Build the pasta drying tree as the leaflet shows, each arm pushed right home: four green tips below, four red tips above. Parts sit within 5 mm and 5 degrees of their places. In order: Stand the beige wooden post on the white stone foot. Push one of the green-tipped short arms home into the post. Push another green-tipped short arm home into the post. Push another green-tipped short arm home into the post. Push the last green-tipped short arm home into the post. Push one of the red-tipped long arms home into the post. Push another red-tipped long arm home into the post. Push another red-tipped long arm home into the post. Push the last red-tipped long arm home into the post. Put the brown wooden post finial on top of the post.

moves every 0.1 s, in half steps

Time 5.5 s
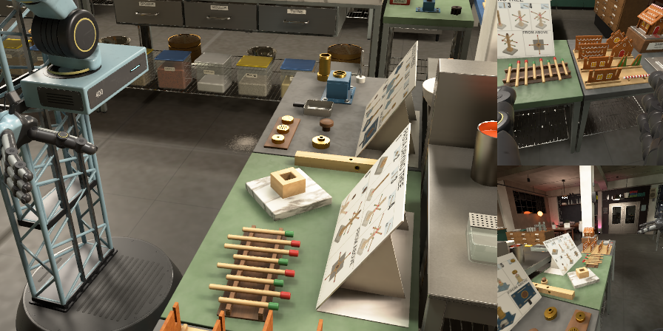C531 R396649499581536454452497412152t500408676i530590678m500590678r470590678e344513560

hold
R518502502505498508500t500503500i500497500m500497500r500497500
R546504502514496520500t500507500i500493500m500493500r500493500
R579508509518494532500t500510500i500490500m500490500r500490500
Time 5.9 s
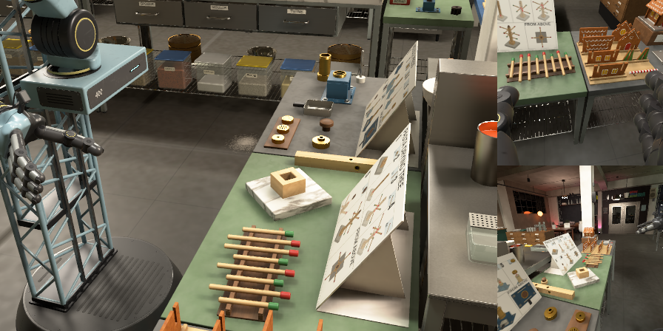C531 R403650499579545458454498411148t500413677i530584679m500584679r470584679e349510562

R603514519521492539500t500510499i500490499m500490499r500490499
R613518530518490539500t500509499i500490499m500490499r500490499
R617518539513490536500t500507500i500490500m500490500r500490500
R614520551507492530500t500507500i500490500m500490500r500490500
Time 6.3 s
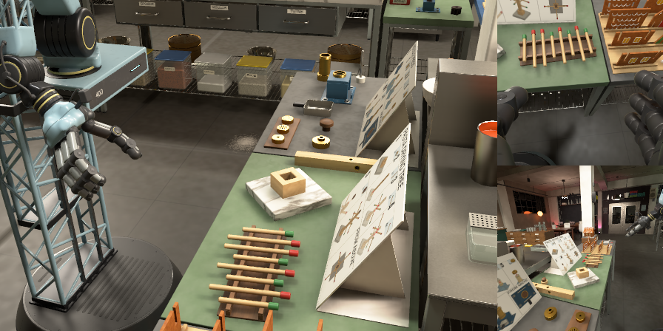C531 R427655505566569470460498408125t500423676i530571678m500571678r470571678e368503572

R611522561501494524500t500507500i500489500m500489500r500489500
R598520562498494518500t500507499i500489500m500489500r500489500
R584518561499494513500t500508499i500489500m500489500r500489500e538496511
R573516557497496512500t500508500i500489500m500489500r500489500e535500508
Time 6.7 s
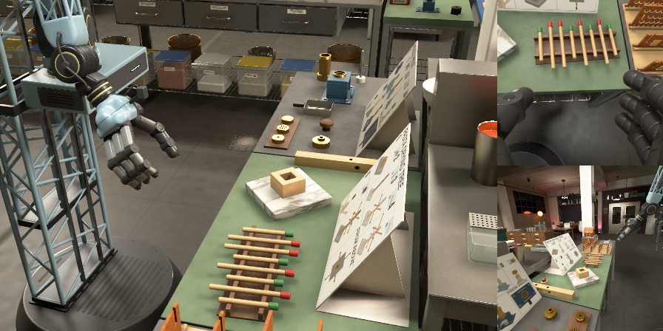C531 R447660518558576473465494407102t500432676i530558678m500558678r470558678e379501576

R565514551496496510500t500509500i500489500m500489500r500489500e543500510
R561514549498496508500t500510500i500489500m500489500r500489500
R558514547499496506500t500510500i500489500m500489500r500489500
R557514549499496506500t500510500i500488500m500488500r500488500
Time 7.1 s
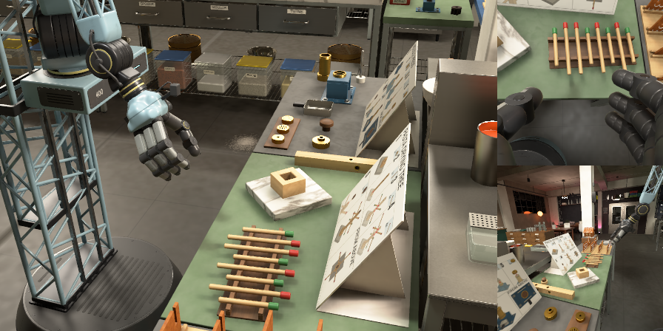C531 R460663528555579473468490406079t500442676i530544678m500544678r470544678e389501578

R562514552499496506500t500510500i500488500m500488500r500488500e548506510
R564516553499494506500t500510500i500495500m500495500r500495500e541508502
R565518554501494506500t500511500i500495500m500495500r500495500e542510500
R574518559504494505500t500512500
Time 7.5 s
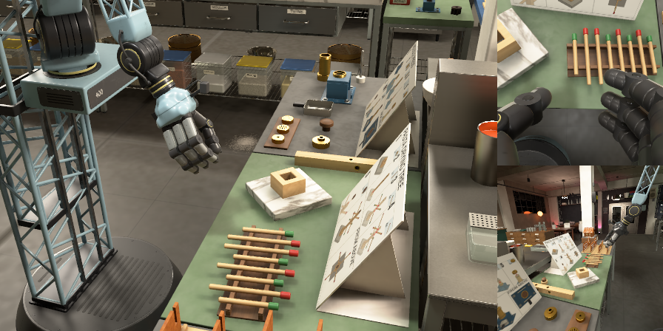C531 R474667539552582475472489405058t500454676i530536678m500536678r470536678e399503579

R581522566507494504500t500512500
R588524570508494502500t500505499i500496499m500496499r500496499
R592528573511492502500t500501500i500499500m500499500r500499500
R597530576513492501500t500502500
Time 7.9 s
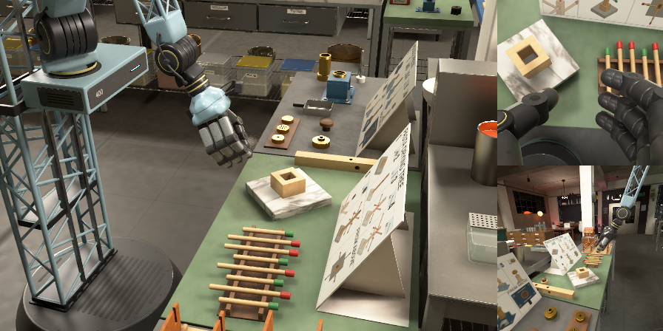C531 R494672554551584483477495403048t500461676i530533678m500533678r470533678e413507580

R597532576517494503500t500506499i500498500m500498500r500498500
R595532575516496505500t500514497i500494499m500494499r500494499
R595534575514496508500t500501500i500501500m500501500r500501500
R592534575513498513500
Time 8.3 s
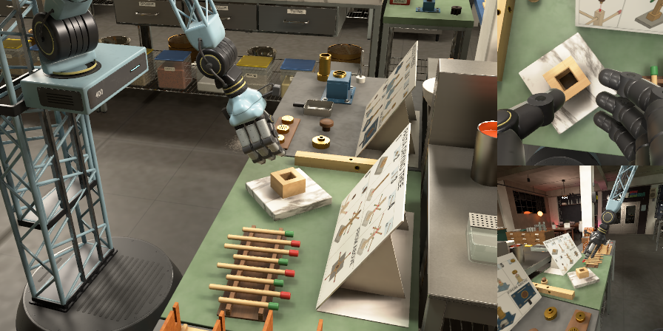C531 R515680570547588495480505402040t500468675i530531677m500531677r470531678e429515579

R587534572512498515500
R581528566510500518500
R576524560508500521500e572534544
R576522560505500522500e569540540
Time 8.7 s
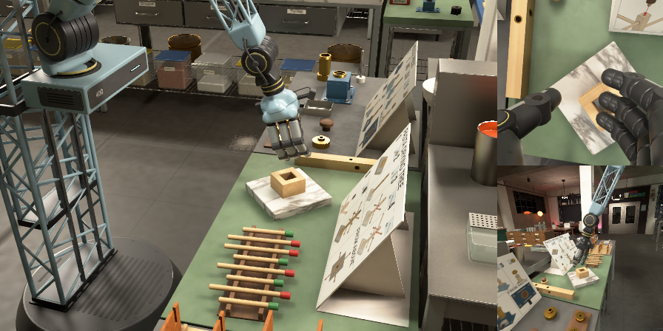C531 R532686584534594502478509403046t500465676i530533678m500533678r470533678e445522587

R583524563503502530500e579552546
R593526571503502537500e592568556
R592524573502502539500e590576555
R581520564501502536500e585584552
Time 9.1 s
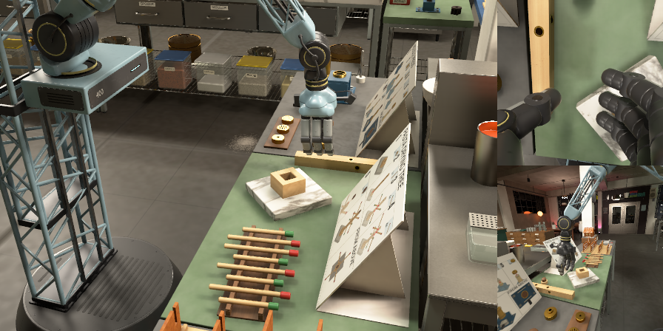C531 R551691598508600504475506403046t500464676i530533678m500533678r470533678e464536597

R573518554501502533500e581588552
R567522548500500531500
R561528547501500529500
R551532539502500527500
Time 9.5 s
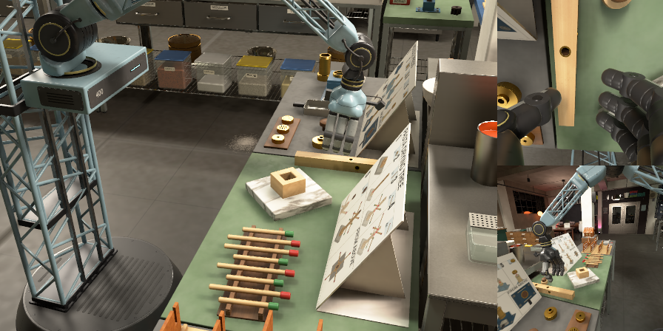C531 R564696608485599506473501404046t500464676i530533678m500533678r470533678e480556606

R542542531502500520500
R528544519502500513500
R511526509
R502506501
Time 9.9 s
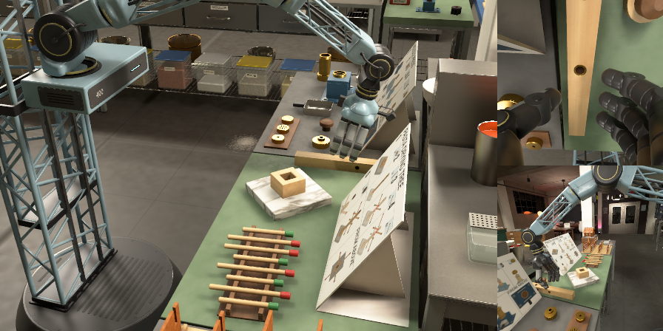C531 R569703612477597506473500404046t500464676i530533678m500533678r470533678e488573609

R500498500500500500500
hold
hold
R506506499t500502500i500498500m500498500r500498500
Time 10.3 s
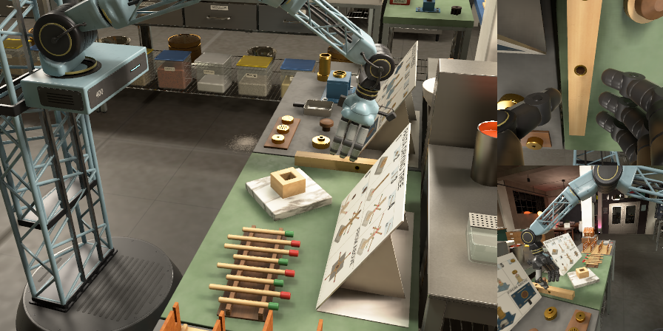C531 R570703612476597506473500404046t500464676i530533678m500533678r470533678e489573609

R513516498i500499500m500499500r500499500
R510526499t500510498i500495499m500495499r500495499
R503528499t500502500i500498500m500498500r500498500
R500528500t500506499i500497500m500497500r500497500
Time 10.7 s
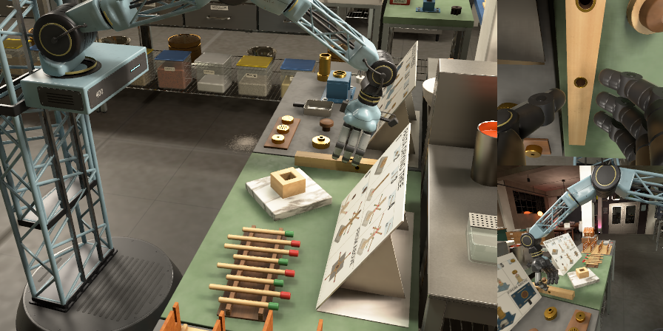C531 R571708612476597506473500404037t500470675i530530677m500530677r470530677e490578609

R500534500t500497501i500500501m500500501r500500501
R500534500
R500526500t500497501
R500514500
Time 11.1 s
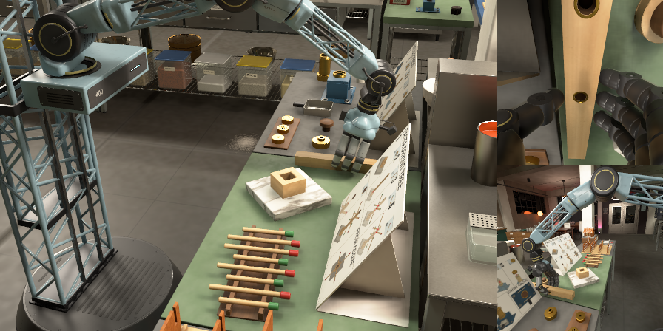C531 R571714612476597506473500404039t500468676i530530678m500530678r470530678e492583609

hold
hold
Rt500502500i500499500m500498500r500498500
Rt500505500i500495500m500495500r500495500
Rm500495500r500495500
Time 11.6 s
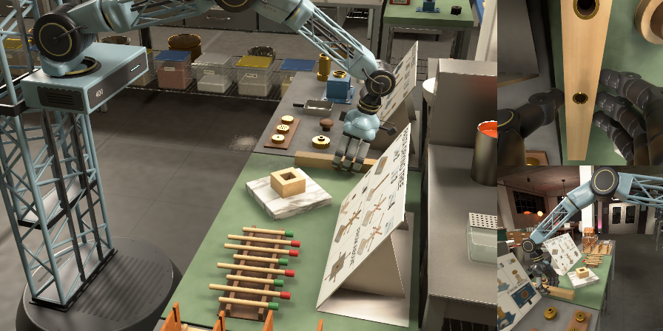C531 R571714612477597506473500404034t500470676i530528678m500527678r470527678e492583610

Rt500505500m500495500r500495500
Rt500499500i500495500m500494500r500499500
Rt500499500m500499500
Rt500501499i500501500m500499499r500498499
Rt500512497i500498499m500495498r500494498
Rt500520493i500493498m500490497r500490497
Rt500525491i500488497m500487496r500487496
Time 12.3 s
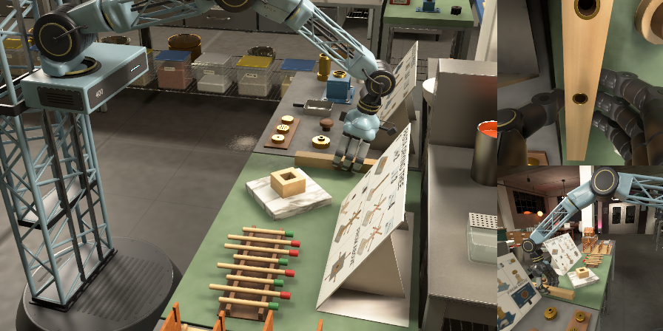C531 R571714612477597506473500404029t500473675i530525678m500525678r470525678e492583610

R497500501m500486496
R497492501r500486496
R499476497501498498500
R500444488505492491500i500488496
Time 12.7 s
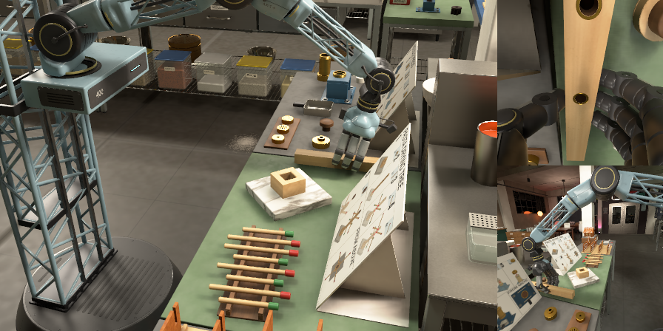C531 R571711611478597506474500403028t500473675i530525678m500525678r470525678e491581609

R497414477510484483500
R494402464515476472500e445388433
R491406457516468466500e432390416
R489414453516464463500e426400415
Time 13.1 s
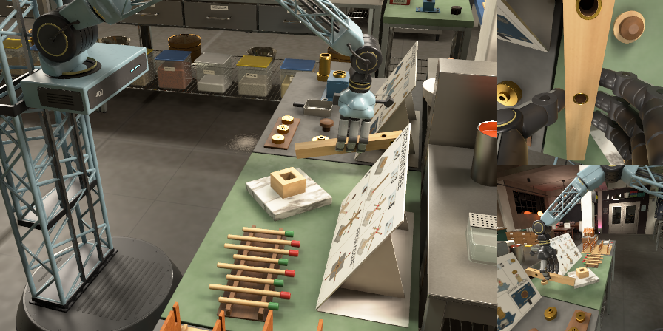C531 R570692604497599513496513401028t500473675i530525678m500525678r470525678e480560598

R488420455511460462500e425412419
R487428457508458460500
R483434455501452461500
R477438453495446459500
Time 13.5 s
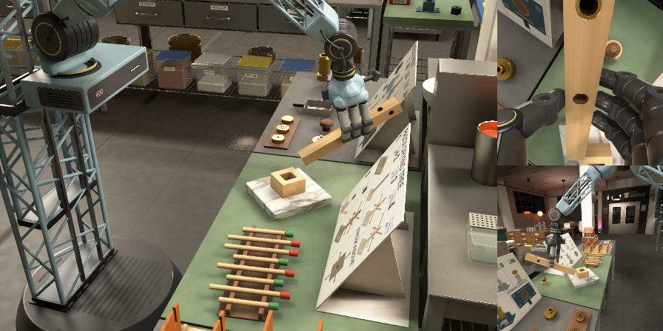C531 R567678595520596518533510406028t500473675i530525678m500525678r470525678e464543582

R473444460486442461500
R468454464476440466500
R468466471469438474500
R466476479464438478500
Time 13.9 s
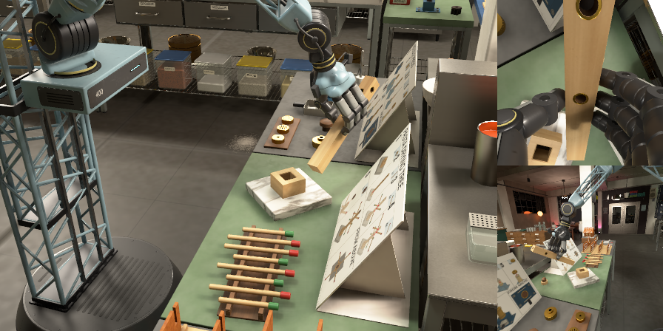C531 R561669588535593512571482431028t500473675i530525678m500525678r470525678e449532574

R465486481460440485500
R463490484457440490500
R465494488455440493500e483468539
R465496488454440498500
